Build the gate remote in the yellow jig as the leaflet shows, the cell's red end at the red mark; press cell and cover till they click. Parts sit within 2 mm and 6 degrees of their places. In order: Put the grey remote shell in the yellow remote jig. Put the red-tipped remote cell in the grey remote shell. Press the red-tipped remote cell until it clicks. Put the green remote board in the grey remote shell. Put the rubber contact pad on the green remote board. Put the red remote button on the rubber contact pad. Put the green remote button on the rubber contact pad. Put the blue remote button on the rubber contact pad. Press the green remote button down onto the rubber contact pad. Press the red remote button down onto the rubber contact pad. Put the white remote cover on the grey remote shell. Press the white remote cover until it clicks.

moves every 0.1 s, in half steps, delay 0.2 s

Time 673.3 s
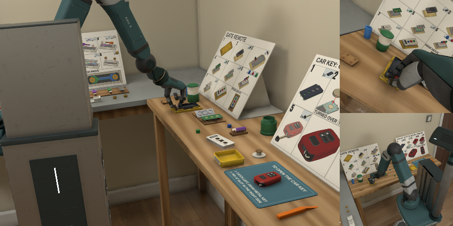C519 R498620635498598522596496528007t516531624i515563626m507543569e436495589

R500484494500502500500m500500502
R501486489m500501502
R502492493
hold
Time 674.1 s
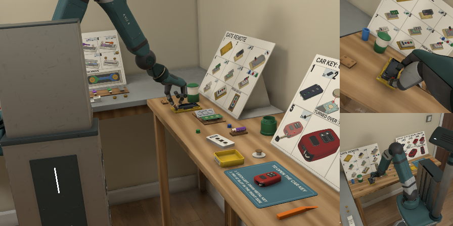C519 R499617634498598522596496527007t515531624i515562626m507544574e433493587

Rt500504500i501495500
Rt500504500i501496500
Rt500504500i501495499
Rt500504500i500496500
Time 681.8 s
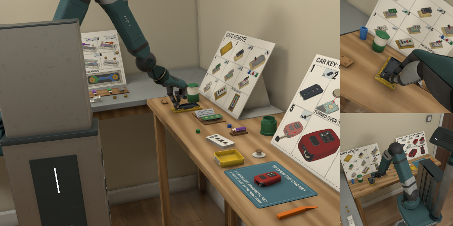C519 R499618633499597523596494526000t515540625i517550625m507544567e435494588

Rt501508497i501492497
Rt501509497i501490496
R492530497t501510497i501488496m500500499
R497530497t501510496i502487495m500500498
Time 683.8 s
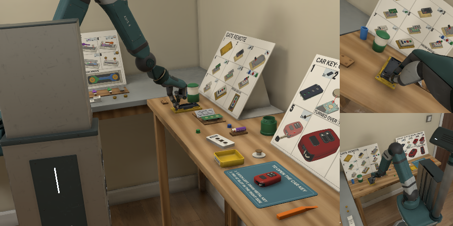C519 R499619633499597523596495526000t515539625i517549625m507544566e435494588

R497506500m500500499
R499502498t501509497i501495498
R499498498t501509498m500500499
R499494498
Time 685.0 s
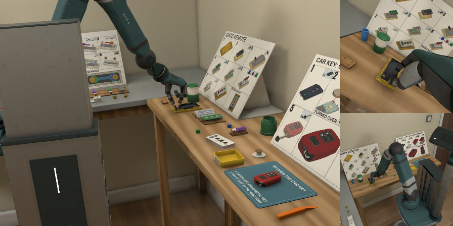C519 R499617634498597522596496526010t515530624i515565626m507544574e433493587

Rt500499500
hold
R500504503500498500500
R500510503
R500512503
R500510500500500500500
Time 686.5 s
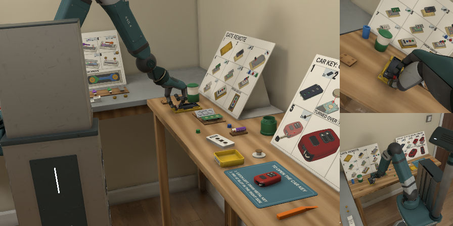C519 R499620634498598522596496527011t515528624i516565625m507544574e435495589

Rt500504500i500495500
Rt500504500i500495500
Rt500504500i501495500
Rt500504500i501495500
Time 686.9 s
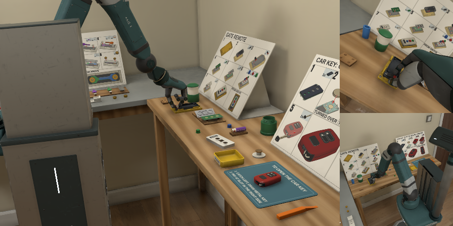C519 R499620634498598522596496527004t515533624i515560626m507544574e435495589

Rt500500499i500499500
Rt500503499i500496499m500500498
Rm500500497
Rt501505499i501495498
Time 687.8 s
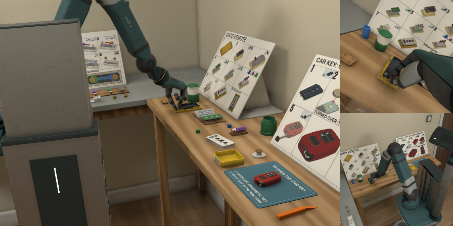C519 R499620634498598522596496527000t515536624i516557625m507544569e435495589

R500498497
R502498496
R500496497
R500494497
R500492500
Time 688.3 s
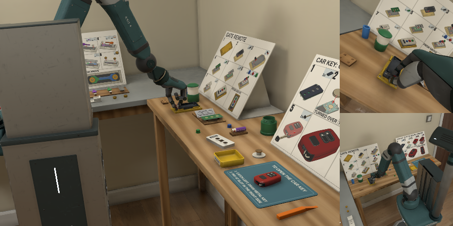C519 R499620634498598522596496527000t515536624i516557625m507544569e435494588

R500490503
R500492503
R498494504m500500499
R500498506
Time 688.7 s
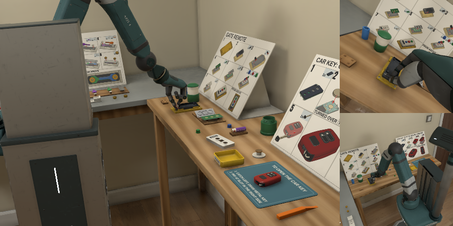C519 R499618634498598522596496527000t515539623i517553624m507544569e434494588

R498500504t500501501i500500501m499500506
hold
R498500501t500502501i500499501
Rt500504500i500497500
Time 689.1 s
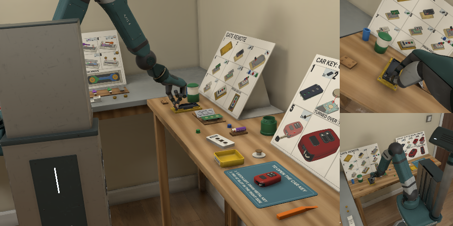C519 R499618635497597522596496527000t515539624i517553625m506543571e434494588

Rt500503499i500498499m500500499
Rt500505499i500496499m500500497
Ri501496499
Rm501500497
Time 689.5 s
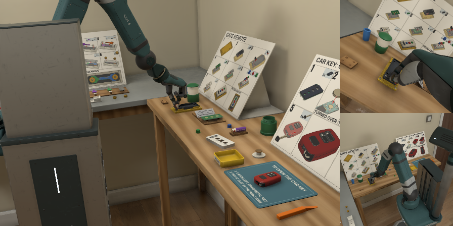C519 R499618635497597522596496527000t515540625i516553626m506544574e434494588

R500500497t500503499i500497499
R502498493500502500500t500496500i499503500m500500501
Rt500490500i499510500m500500503
R500498497t500488500i499512500
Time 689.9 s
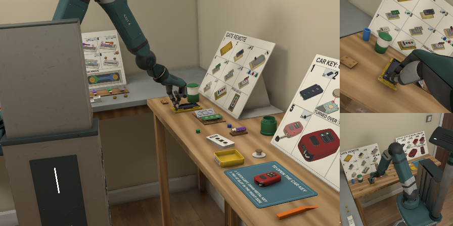C519 R499618635498597522596496527000t515541625i516553626m507544571e433493587

R502502499m500500502
R502506499
R500508500
R500510500
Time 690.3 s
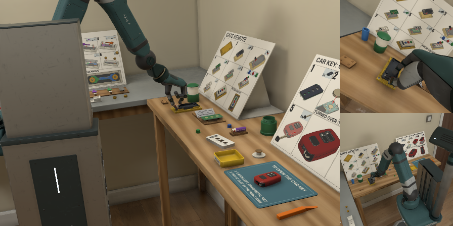C519 R499618634498597522596496526009t515530625i516564626m506544574e434494587

R500508500
R500506500
R500504500
hold
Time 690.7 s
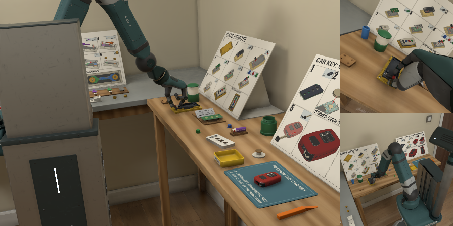C519 R499620634498597522596496526011t515529625i515565626m506544574e435494588

R500502500
Rt500506500i500494500
hold
Rt500506500i500494500
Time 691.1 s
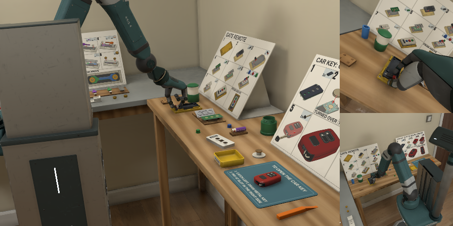C519 R499620634498597522596496526011t515529625i515565626m506544574e436495589

Rt500505500i501494500
Rt500505500i501494500
Rt500502500i501496500
Rt501508497i502491497m500500499
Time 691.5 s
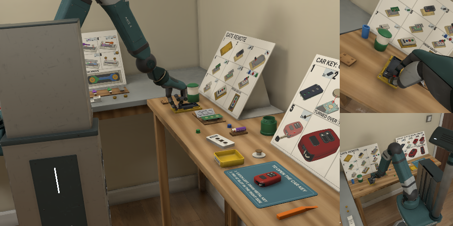C519 R499620634498597522596496526002t515535625i516558626m506544574e436495589

Rt502516494i503484493m500500497
Rt502521491i503479490
Rm500500497
Rt502521492i502479491m500500497
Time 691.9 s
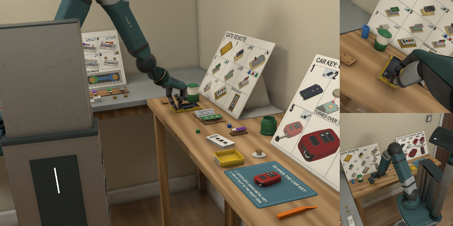C519 R499620634498597522596496526000t516536624i517556626m506544572e436495588

Rm500500497
Rm500500497
R499502498498500501500
R502502499497502508500t505521492i504480491m500500497
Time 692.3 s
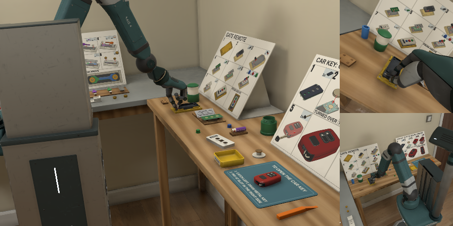C519 R499620634498597523596496526000t514537624i516555625m506544569e435495588

R502502499495504515500
R502502499494506518500
R503502497493506519500m500500497
R504502499491506521500
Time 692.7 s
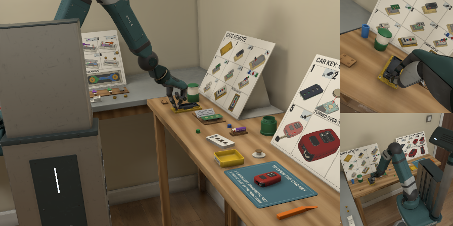C519 R499620635491598520597504525000t514537624i516555625m506544566e435495588

R504502499491506521500
R503502497491506521500
R502500499493506516500
R502498499495504510500
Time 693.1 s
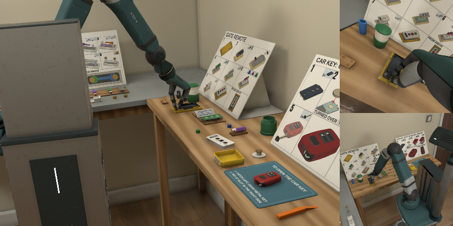C519 R500620635478596515596519519000t514537624i516555625m506544563e437496589

R500496497
R500494497
R499494498
R499496498
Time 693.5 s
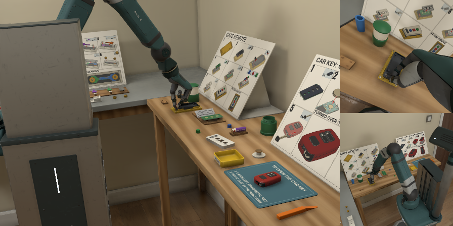C519 R500619635472595513595526517000t515538624i516555625m506544563e438496589

Rt501515494m500501499
hold
Rt498500501i499504501m500499511
R499500498
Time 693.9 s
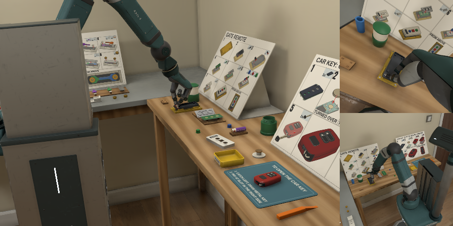C519 R500619635472595513595526517000t516542623i517551624m506545563e437496589

R499496498502498499500t499501501
R499492498502498496500t500503499i501495499
R499490496505496488500t500504498i501493498m500501499
R498490494509494479500t500505498i501491498m500500497
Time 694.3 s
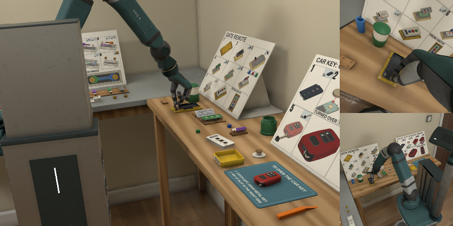C519 R499618634473595514595524518000t515542624i516555625m506543574e436495589

R496494493509492477500t500507497i501492497
R496498493508492475500i502491497m500500497
R498502494509494477500t501509497i502491496m500500497
R498504494509498479500t501510497i502490496m500500497
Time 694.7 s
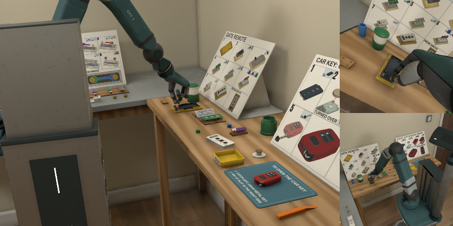C519 R499616633489598518597507524000t515542624i517552625m507543571e433493586

R497508497t501511496i501489495m500500497
R499510498502500496500t501504499i500496499m500500497
R500510500t500501499i500499499m500500497
R500510500t501503499i501497499m500501499
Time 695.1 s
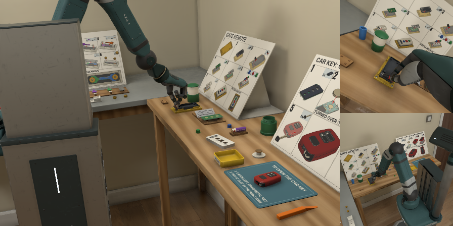C519 R499618632498597522597496525000t515542624i517552625m507544567e434493587

R500514503t501505498i501495498
R498518504t500504499i500496499m500500501
R497522505498498501500i500496499m500500502
R497526505
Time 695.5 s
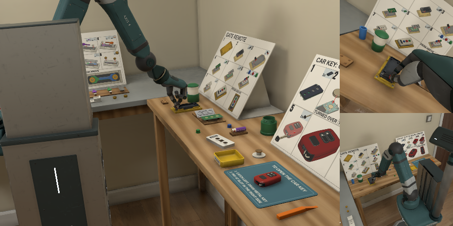C519 R500618633499597523597495525000t516543623i517552625m507544566e434494587

R498530507
R497520505t501505498i501495498
R497524505t501505499m500500499
R498526507i501495498
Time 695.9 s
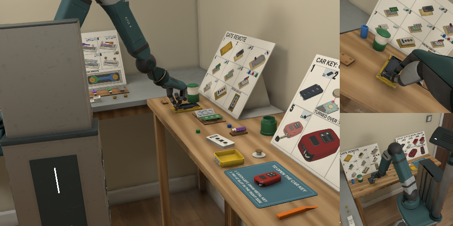C519 R499620633499597523596495526000t514543623i517552625m507544568e436495588

Rt502504499m500499500
Rt502504499m500500501
hold
R498524504498498501500
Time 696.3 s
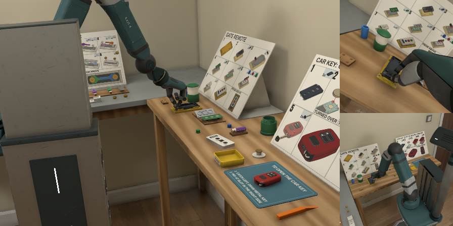C519 R499620634499597523596495526000t514543623i516554625m507544567e436495589

hold
hold
hold
hold
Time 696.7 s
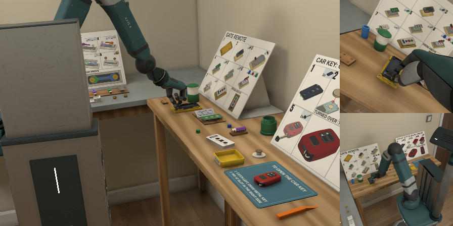C519 R499620634499597523596495527000t513544623i517554625m507544568e436495589

hold
hold
hold
hold
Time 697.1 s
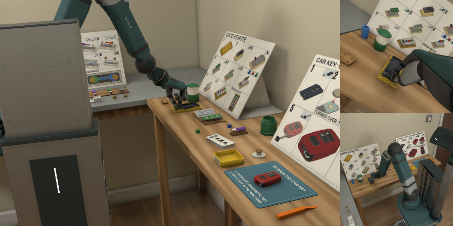C519 R499620634499597523596495527000t513544623i517554625m507544568e436495589

hold
hold
hold
R500520503
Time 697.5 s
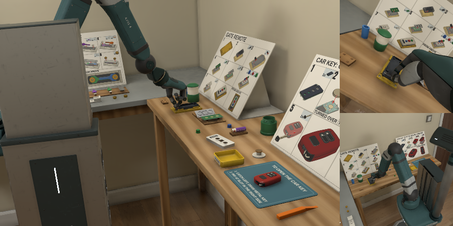C519 R499620634499597523596495527000t513544623i517554625m507544568e436495589

R500514500498502504500
R500510500
R500506500
R499504498
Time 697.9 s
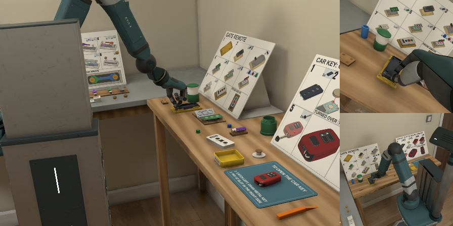C519 R499620634498597523596496526000t514544623i517554625m507544568e436495588

R499500498500500500500t501502500i500496499
R500496500t500501500i500499500
R500492500t500495500i499505500m500500501
R500486500t501491500i499508500m500500504
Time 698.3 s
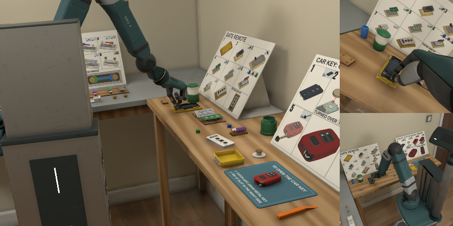C519 R499619633498597522596496526000t514543623i516553625m507544568e435494588

R500480500t501493501i499505500m500499504
R502472496t501483501i499515500m500499504
R502468490500502500500t500474501i499524500m500500502
R502472487500504500500t501465500i499534500m500500502
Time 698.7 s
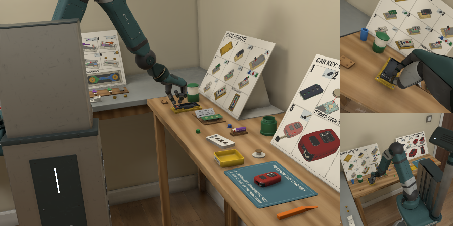C519 R499616633498597522597496526001t514536624i516559625m507544572e433493587

R502478487t500470500i500529500
R503488492500502500500
hold
hold
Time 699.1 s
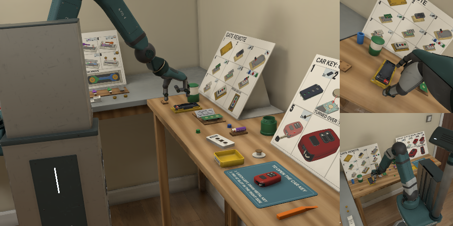C519 R500610631499597523597496524057t515498625i515596626m507543574e428490583

hold
R516500489497500500500
R533502477493500498500
R547502465489498496500
R556502452486498496500
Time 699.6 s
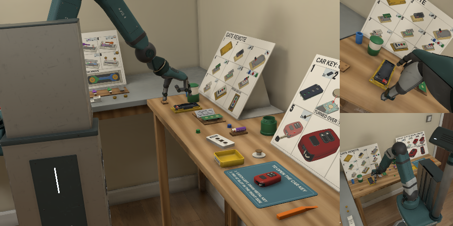C519 R501610630499598522597496523060t515496625i515598625m507543574e428490583

R567500440485500497500
R572502430482500497500
R569502427482498497500
R562502428485498497500
